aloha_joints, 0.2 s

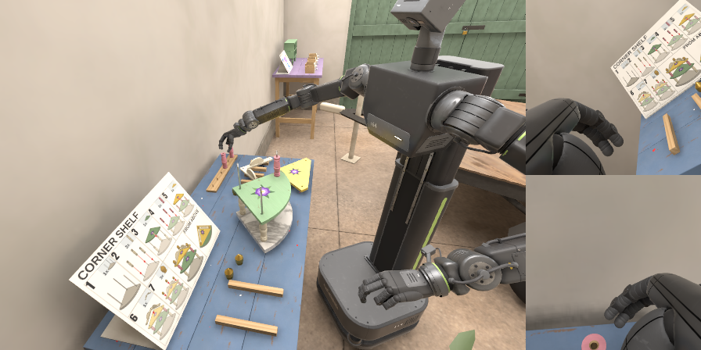R joints 32 64 -44 66 46 -30 83, 580 -563 120, 45 27 -85, 51 -86 0, 43, tips 12 12 105, 20 67 106, 5 67 105, -8 33 55, -18 33 50. L joints -56 66 26 120 20 -5 42, 421 378 177, 49 -13 -86, -84 22 -50, 36, tips 13 -15 104, 20 -63 105, 5 -63 105, -9 -34 56, -18 -33 50. Torso joints 736. Base. Camera 728 619 729, -23 -80 -55, -95 30 -4
[-0.970, 1.151, 0.461, 2.092, 0.357, -0.086, 0.731, 0.44, 0.013, -0.015, 0.104, 0.020, -0.063, 0.105, 0.005, -0.063, 0.105, -0.009, -0.034, 0.056, -0.018, -0.033, 0.050, 0.559, 1.123, -0.775, 1.145, 0.808, -0.523, 1.447, 0.53, 0.012, 0.012, 0.105, 0.020, 0.067, 0.106, 0.005, 0.067, 0.105, -0.008, 0.033, 0.055, -0.018, 0.033, 0.050, 0.736, 0.000, 0.000, 0.000]

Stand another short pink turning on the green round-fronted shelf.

[-0.970, 1.151, 0.461, 2.092, 0.357, -0.085, 0.731, 0.44, 0.012, -0.015, 0.104, 0.020, -0.063, 0.105, 0.005, -0.063, 0.105, -0.009, -0.034, 0.056, -0.017, -0.033, 0.050, 0.558, 1.113, -0.770, 1.137, 0.782, -0.524, 1.467, 0.53, 0.013, 0.011, 0.105, 0.020, 0.067, 0.105, 0.005, 0.067, 0.105, -0.008, 0.033, 0.055, -0.018, 0.033, 0.050, 0.736, 0.000, 0.000, 0.000]
